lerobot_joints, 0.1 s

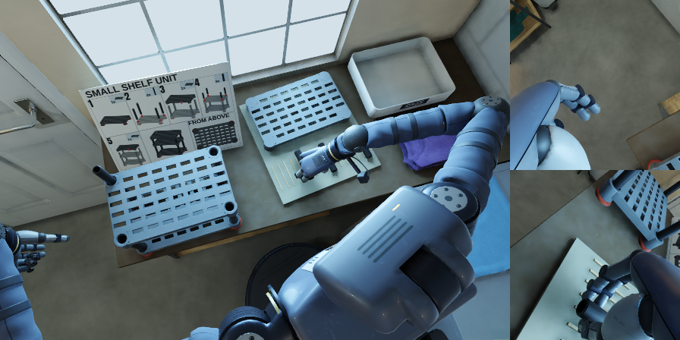R joints 61 67 -94 129 69 -37 -22, 353 -155 945, 10 -2 -100, 15 99 0, 17, tips 15 30 125, 24 61 125, 7 63 125, -10 42 56, -22 42 51. L joints 101 80 -89 86 82 -101 81, 467 530 1166, -11 -46 -88, -20 -86 47, 72, tips 15 -3 124, 24 -90 125, 6 -90 125, -10 -40 66, -21 -39 60. Torso joints 806. Base. Camera 135 170 1976, 29 -17 -94, -51 -86 0
{"right_j1.pos": 61.2, "right_j2.pos": 67.1, "right_j3.pos": -94.0, "right_j4.pos": 129.0, "right_j5.pos": 68.8, "right_j6.pos": -37.3, "right_j7.pos": -21.5, "right_grip.pos": 17, "right_thumb_x.pos": 15.1, "right_thumb_y.pos": 30.4, "right_thumb_z.pos": 124.7, "right_index_x.pos": 24.4, "right_index_y.pos": 61.5, "right_index_z.pos": 125.4, "right_middle_x.pos": 6.8, "right_middle_y.pos": 62.7, "right_middle_z.pos": 125.0, "right_ring_x.pos": -9.7, "right_ring_y.pos": 42.5, "right_ring_z.pos": 55.8, "right_little_x.pos": -21.9, "right_little_y.pos": 41.8, "right_little_z.pos": 50.8, "left_j1.pos": 100.8, "left_j2.pos": 79.5, "left_j3.pos": -88.5, "left_j4.pos": 85.5, "left_j5.pos": 82.1, "left_j6.pos": -100.9, "left_j7.pos": 81.0, "left_grip.pos": 75, "left_thumb_x.pos": 14.9, "left_thumb_y.pos": -3.1, "left_thumb_z.pos": 124.2, "left_index_x.pos": 23.5, "left_index_y.pos": -90.0, "left_index_z.pos": 125.4, "left_middle_x.pos": 6.0, "left_middle_y.pos": -90.2, "left_middle_z.pos": 125.1, "left_ring_x.pos": -10.0, "left_ring_y.pos": -40.3, "left_ring_z.pos": 66.1, "left_little_x.pos": -21.1, "left_little_y.pos": -39.1, "left_little_z.pos": 59.6, "t1.pos": 806.2, "forward.pos": 0.0, "left.pos": 0.0, "turn_left.pos": 0.0}

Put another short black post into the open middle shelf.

{"right_j1.pos": 66.7, "right_j2.pos": 65.5, "right_j3.pos": -91.8, "right_j4.pos": 130.2, "right_j5.pos": 77.2, "right_j6.pos": -41.0, "right_j7.pos": -18.5, "right_grip.pos": 2, "right_thumb_x.pos": 17.0, "right_thumb_y.pos": 46.3, "right_thumb_z.pos": 120.1, "right_index_x.pos": 22.8, "right_index_y.pos": 53.1, "right_index_z.pos": 122.7, "right_middle_x.pos": 5.8, "right_middle_y.pos": 56.2, "right_middle_z.pos": 122.3, "right_ring_x.pos": -9.9, "right_ring_y.pos": 41.9, "right_ring_z.pos": 56.0, "right_little_x.pos": -21.6, "right_little_y.pos": 41.9, "right_little_z.pos": 50.7, "left_j1.pos": 100.6, "left_j2.pos": 79.5, "left_j3.pos": -88.6, "left_j4.pos": 85.4, "left_j5.pos": 82.1, "left_j6.pos": -100.6, "left_j7.pos": 80.9, "left_grip.pos": 75, "left_thumb_x.pos": 14.8, "left_thumb_y.pos": -2.9, "left_thumb_z.pos": 124.2, "left_index_x.pos": 23.5, "left_index_y.pos": -90.4, "left_index_z.pos": 125.5, "left_middle_x.pos": 5.9, "left_middle_y.pos": -90.7, "left_middle_z.pos": 125.1, "left_ring_x.pos": -10.1, "left_ring_y.pos": -40.3, "left_ring_z.pos": 66.1, "left_little_x.pos": -20.9, "left_little_y.pos": -39.0, "left_little_z.pos": 59.7, "t1.pos": 807.8, "forward.pos": 0.0, "left.pos": 0.0, "turn_left.pos": 0.0}
